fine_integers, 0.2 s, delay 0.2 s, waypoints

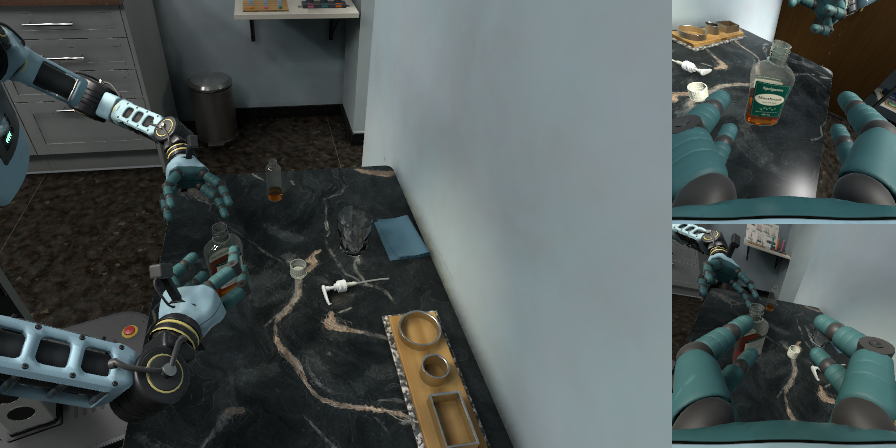R 395 -383 209, 51 85 -14, 84 -45 31, 55, tips 19 -36 131, 19 36 131, -19 36 131, -19 -35 131. L 402 -136 135, 2 -97 -23, -95 -9 29, 100, tips 19 58 131, 19 -58 131, -19 -58 131, -19 58 131. Base. Camera 356 -893 717, 32 68 -65, 92 -40 3
39500,-38327,20910,-16255,-12968,-16932,5495,1858,-3561,13084,1857,3554,13076,-1857,3552,13076,-1857,-3543,13076,40164,-13613,13538,15439,-11093,9008,9969,1857,5789,13135,1857,-5800,13099,-1857,-5807,13097,-1857,5817,13118,0,0,0

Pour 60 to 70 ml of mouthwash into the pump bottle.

40995,-37227,19258,-18404,-7877,-16834,5561,1858,-3634,13130,1857,3649,13140,-1857,3649,13140,-1857,-3648,13140,39816,-15689,10681,14896,-11174,13467,10007,1857,5807,13122,1857,-5846,13127,-1857,-5846,13127,-1857,5853,13124,-1,0,0
